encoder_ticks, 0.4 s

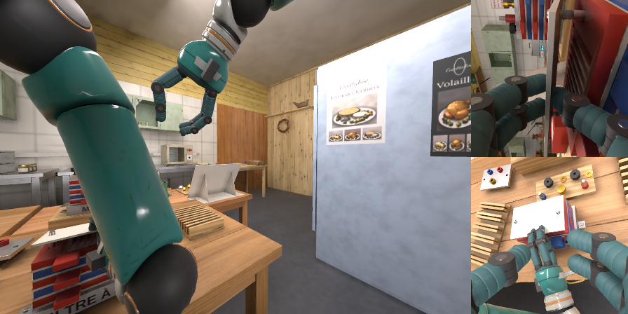R joints 136 41 -104 89 -51 34 -57, 512 128 357, 29 61 -74, 58 -73 -37, 30, tips 0 -24 145, 12 23 147, -12 23 146. L joints 111 21 -139 102 -120 109 -12, 506 274 139, 58 81 -5, -4 -3 -100, 0, tips 0 7 145, 12 -7 146, -12 -8 146. Torso joints 471. Base. Head 1 1. Camera 198 1 293, 100 1 -3, 1 -100 0
3591,2515,859,3066,1470,2435,1398,30,0,-24,145,12,23,147,-12,23,146,3315,2289,470,3212,684,3289,1908,0,0,7,145,12,-7,146,-12,-8,146,471,0,0,2048,2057,2064

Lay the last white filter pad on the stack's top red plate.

3591,2515,859,3066,1470,2434,1398,30,0,-24,145,12,23,147,-12,23,146,3323,2296,473,3218,686,3280,1897,0,0,-8,137,12,7,139,-12,6,139,471,0,0,2048,2057,2064
